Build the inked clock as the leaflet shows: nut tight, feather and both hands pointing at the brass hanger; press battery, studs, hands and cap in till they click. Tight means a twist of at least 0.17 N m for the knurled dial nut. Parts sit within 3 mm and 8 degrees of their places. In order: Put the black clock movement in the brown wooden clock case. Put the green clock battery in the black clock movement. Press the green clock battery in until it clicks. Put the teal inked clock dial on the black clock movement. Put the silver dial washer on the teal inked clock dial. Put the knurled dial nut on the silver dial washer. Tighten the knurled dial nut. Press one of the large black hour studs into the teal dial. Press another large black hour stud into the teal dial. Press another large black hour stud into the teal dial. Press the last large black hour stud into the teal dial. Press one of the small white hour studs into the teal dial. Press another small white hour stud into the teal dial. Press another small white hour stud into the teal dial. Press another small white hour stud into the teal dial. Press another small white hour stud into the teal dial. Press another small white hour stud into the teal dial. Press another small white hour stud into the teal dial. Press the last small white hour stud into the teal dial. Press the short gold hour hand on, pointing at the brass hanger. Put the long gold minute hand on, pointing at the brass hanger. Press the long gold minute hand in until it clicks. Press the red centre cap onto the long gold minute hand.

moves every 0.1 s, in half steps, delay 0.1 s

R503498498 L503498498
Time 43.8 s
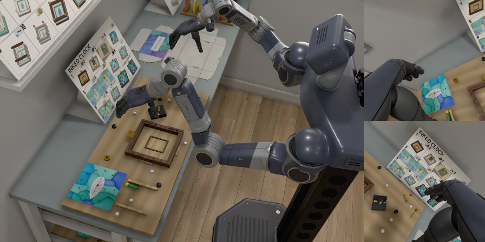C548 R522747571500600500401500514096t515488623i521606624m504606625r487607622l472604602e600742602 L482746479500600500599500486096t515512623i521394624m504394625r487393622l472396602e542760453

B504501498
B513503491
R498500497 L498502497 B524505483
B534507476
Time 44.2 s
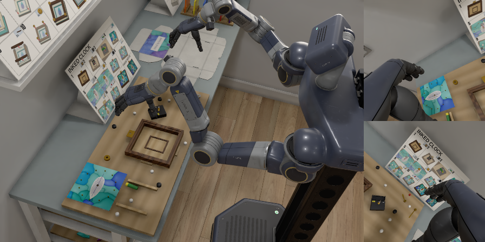C548 R521746573500600500401500516096t515488623i521606624m504606625r487607622l472604602e599742602 L479745482500600500599500484096t515512623i521394624m504394625r487393622l472396602e539760454

B542508471
B545508469
B544508470
B539508473
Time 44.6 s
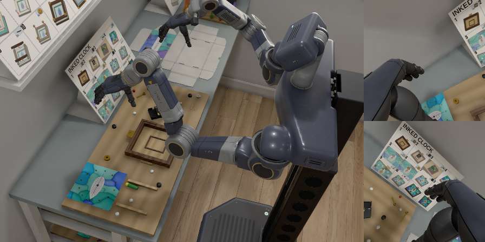C548 R509747582501600500403501524096t515488623i521606624m504606625r487607622l472604602e592742604 L459747495501600500597499476096t515512623i521394624m504394625r487393622l472396602e520760461

B531506478
B521504485
B509502493
hold
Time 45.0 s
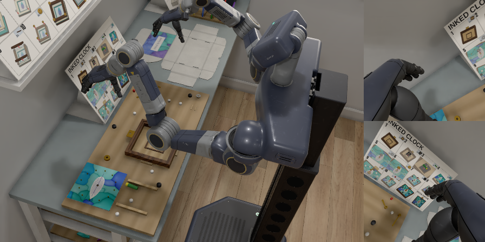C548 R504747589500600499405501530096t515488623i521606624m504606625r487607622l472604602e587742606 L449747505500600500595500470096t515512623i521394624m504394625r487393622l472396602e505760469

hold
hold
hold
hold
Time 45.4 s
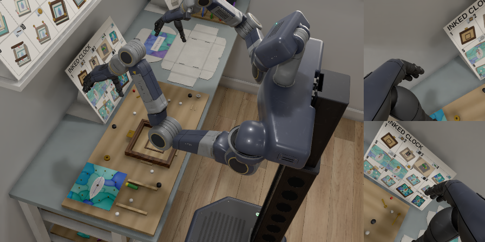C548 R505746589500600500405500530096t515488623i521606624m504606625r487607622l472604602e587742606 L450746505500600500595500470096t515512623i521394624m504394625r487393622l472396602e505760469

hold
hold
hold
R502494496 L503494498
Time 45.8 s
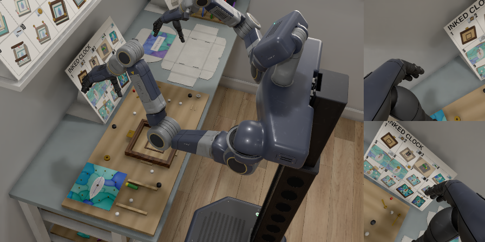C548 R504747589500600500405500530096t515488623i521606624m504606625r487607622l472604602e587742606 L450746505500600500595500470096t515512623i521394624m504394625r487393622l472396602e505760469

R501482497e497484499 L501484497e500482500
R501466497e497466499 L501468497e500466500
R501456497e497458499 L502458496e500458500
R502458496e497460499 L502458496e500458500
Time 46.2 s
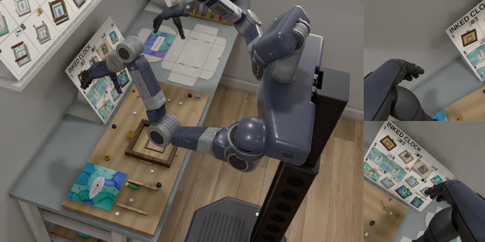C548 R504742589500600500405500530096t515488623i521606624m504606625r487607622l472604602e587738606 L449741505500600500595500470096t515512623i521394624m504394625r487393622l472396602e505756469

R502468496e499468498 L502466496e500466500
R503484498
R502496499 L501498497
hold
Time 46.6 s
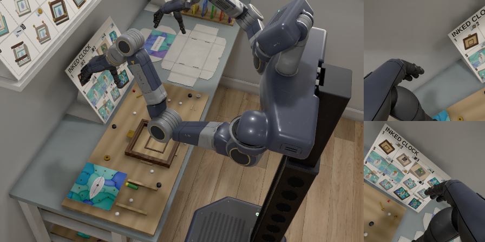C548 R505736589500600500405500530096t515488623i521606624m504606625r487607622l472604602e587732606 L450736505500600500595500470096t515512623i521394624m504394625r487393622l472396602e505749469

hold
hold
hold
Rr500499500
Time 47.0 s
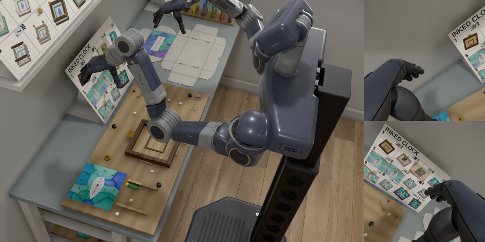C548 R504736589500600500405500530096t515488623i521606624m504606625r487607622l472604602e587732606 L449736505500600500595500470096t515512623i521394624m504394625r487393622l472396602e505749469

Ri501500500m501500500r500482501l500495503
Ri502500500r501452490l503467506
Ri502500500m502500500r502439461l507440489
Rr502458450l507444459
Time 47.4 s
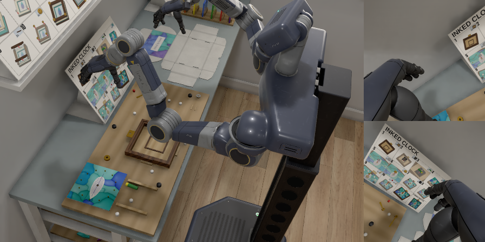C548 R504736589500600500405500530096t515488623i523605624m505606625r488569617l474581609e587732606 L449736505500600500595500470096t515512623i521394624m504394625r487393622l472396602e505749469

Rl502473455
Rr501498482l501496474
Rl500501491
Rr500500495l500500496
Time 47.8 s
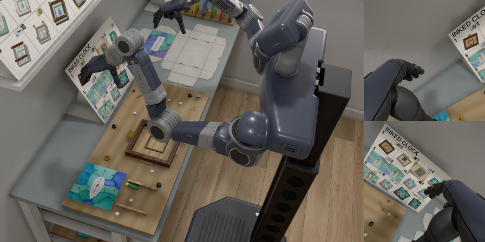C548 R504736589500600500405500530096t515488623i523606624m506606625r490540569l478539563e587732606 L449736505500600500595500470096t515512623i521394624m504394625r487393622l472396602e505749469

Rr500500498l500501497 Li499500500m500505500r500501500
Li497500500m500529496r500518501l500505503
Li496500500m501553477r500547490l503533506
Li496500500m502551460r502562461l507560489
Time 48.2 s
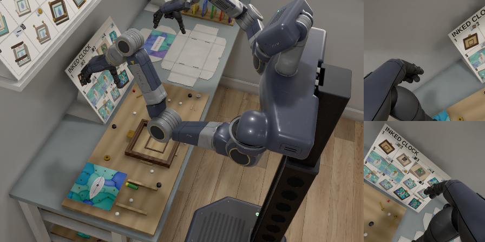C548 R504736589500600500405500530096t515488623i523606624m506606625r490540566l478539560e587732606 L449736505500600500595500470092t515512623i519394624m504415623r487406623l472400605e505749469

Li497500500m502529457r503542450l507556459
Lm501509473r501516459l502527455
Lm500501490r501502482
Lm500501497l500499493
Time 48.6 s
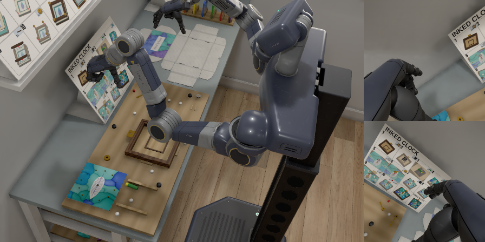C548 R504736589500600500405500530096t515488623i523606624m506606625r490540566l478539560e587732606 L449736505500600500595500470071t515512623i515396624m506456576r490460570l478462566e505749469

R502500496t500503501i500494501m500497500 Lt500497501i500503501r500500498l501500496
R500512490500504500500t500511501i500485501m500488500 Lt500489501i500511501
R499528484500512500500t500512501i500486501m500488500 Lt500489501i500512501
R496546473500518500500t500512500i501496500m500488500 Lt500488500i500511500
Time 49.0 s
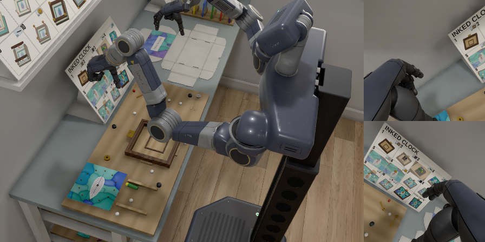C548 R504739588500600499405500532086t515495625i523594626m506598625r490540566l478539560e587732606 L449736505500600500595500470059t515505625i515404626m506457575r490460566l479461560e505749469

R496560466500522500500t500504500i501497500m500495500 Lt500489500i500503500
R495574462500528500500t500503500i500499500m500499500e485528493 Lt500490500i500509500m500500499r500500499l500500499
R494582460500532500500t500512500i499493500m500495500r500501498l501500498e483530493 Lt500497500i500501500l501500500
R493586459501532502500t500504500i500499500m500498500r500500499l501500500e475534488 Lt500499500i500503500
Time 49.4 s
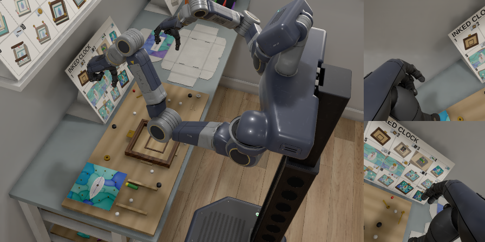C548 R503753581500600499413501550072t515503624i524590626m506591625r490540566l478539560e585738605 L449736505500600500595500470041t515492624i515414626m506457574r490460566l479461559e505749469

R494586456503532501500t500499500r500500501e464536483 Lt500485499i500513499m500500499r500499499l500500499
R494588456502532499500t500495500r500500501e459538480 Lt499500500i500501500m500500501r500500501l500499500
R492588457500534500500e457540476 Lt500503500m500500501r500500501l500500501
R495588457500534500500e456542472 Ll500500501
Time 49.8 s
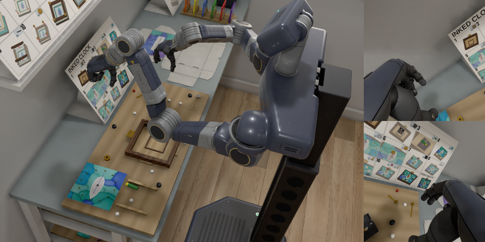C548 R501773572500600500428500570068t515505625i524589626m506589625r490540566l479539560e578746602 L449736505500600500595500470034t515487624i515419626m506457574r490460566l479461559e505749469

R495586457500532500500e456544467
R493586459500532500500e458544464
R493584459500532500500e460544460
R495574462500528500500e465540461
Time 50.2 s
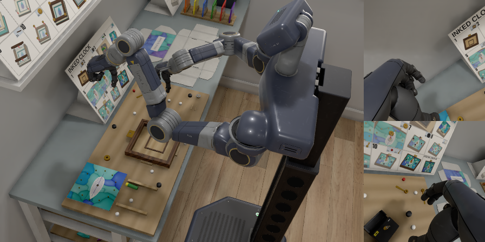C548 R499793563500600500448500585069t515505625i524589626m506589625r490540566l479539560e569756595 L449736505500600500595500470041t515491624i515415626m506457575r490460566l478461560e505749469

R496562469500524500500
R498546477500518500500
R500534483500512500500
R500518490
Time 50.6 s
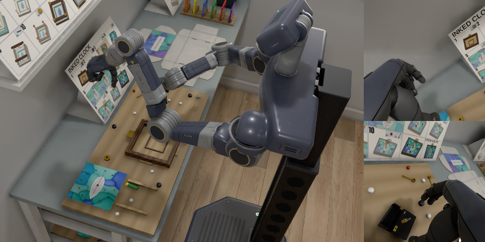C548 R498806557500600500463500593069t515505625i524589626m506589625r490540566l479539560e563764587 L449736505500600500595500470041t515491624i515415626m506457575r490460566l478461560e505749469

R501504494500502500500
hold
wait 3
L503498498
L505498497
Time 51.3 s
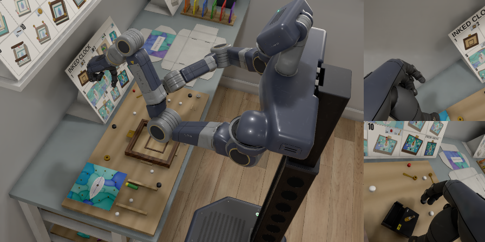C548 R498807556500600500465500594069t515505625i524589626m506589625r490540566l479539560e563766586 L449736505500600500595500470041t515491624i515415626m506457575r490460566l478461560e505749469

hold
hold
hold
R502512499
R503526501
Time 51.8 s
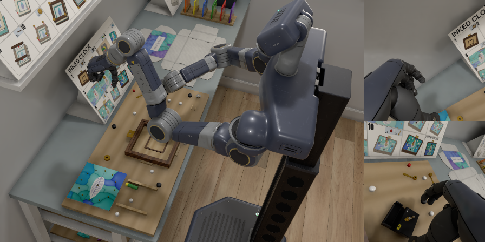C548 R498807556500600500465500594069t515505625i524589626m506589625r490540566l479539560e563766586 L450736504500600500595500470041t515491624i515415626m506457575r490460566l478461560e505750469

R503538501e506508498
R503546501
R502542499
R502534499
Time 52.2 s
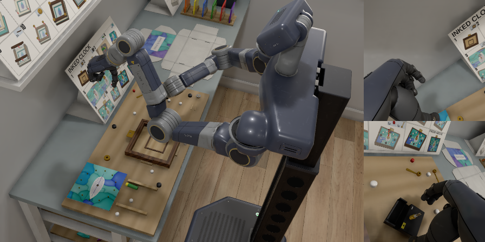C548 R498816557500600500465500594069t515505625i524589626m506589625r490540566l479539560e564768585 L450736504500600500595500470041t515491624i515415626m506457575r490460566l478461560e505750469

R502526499
R502522499503500501500
R502512499
hold
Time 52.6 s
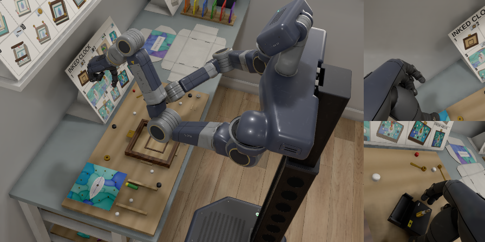C548 R498822557500600500465500594069t515505625i524589626m506589625r490540566l479539560e566770584 L450736504500600500595500470041t515491624i515415626m506457575r490460566l478461560e505749469

hold
Rt500504500i500497500m500496500
Rt500505500i500496500m500495500
Ri500496500m500495500
Rt500504500i500496500m500495500
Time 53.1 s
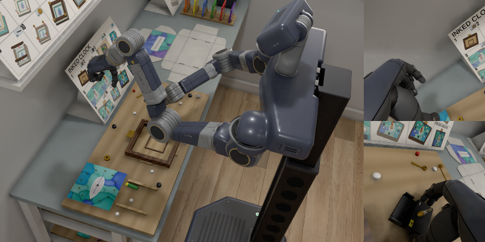C548 R498823557500600501465499594062t515508625i524586626m506585625r490540566l479539560e566771584 L450736504500600500595500470041t515491624i515415626m506457575r490460566l478461560e505750469

Rt500504500i500496500m500495500
Rt500504500i500496500m500495500
Rt500499500i500495500m501500500
Ri500495500m500501500
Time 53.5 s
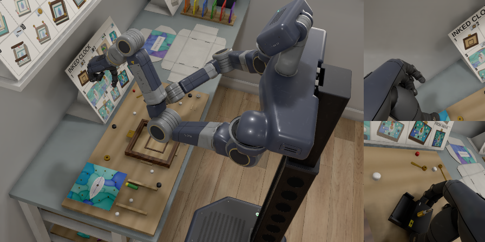C548 R498823557500600501465499594055t515511625i524581626m506581626r490540566l479539560e566771584 L450736504500600500595500470041t515491624i515415626m506457575r490460566l478461560e505750469

Rt500508499i500498499m500496499r500500499l500500499
Rt501518498i499495499m500492498r500500497l500500497
Rt502524497i499491499m500489498
Rt501522497r500500497l501500497
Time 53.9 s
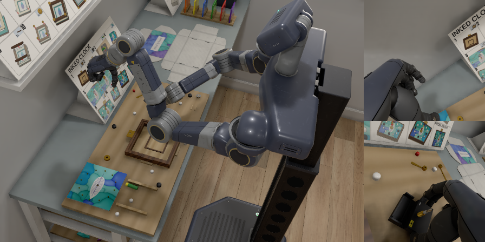C548 R498823557500600501465499594053t515512624i524581625m506580625r490540564l479539558e566771584 L450736504500600500595500470041t515491624i515415626m506457575r490460566l478461560e505750469

Rt501523497i499488499m500487498r500500497
Rr500500497l501500498
Rr500500497l500500498
R502496499
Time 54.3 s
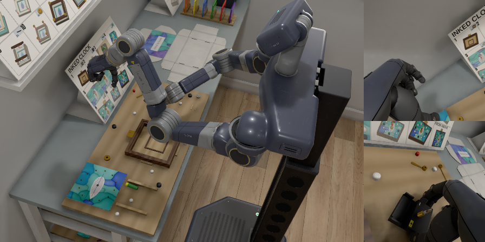C548 R498823557500600501465499594052t515512624i524580625m507580626r490540561l479540555e566771584 L450736504500600500595500470041t515491624i515415626m506457575r490460566l478461560e505750469

R502480499m499488497r500501497l500500498
R501464497500498500500
R499456488500488500500e492478513
R501456480500474500500r499501499l500501499e494472519
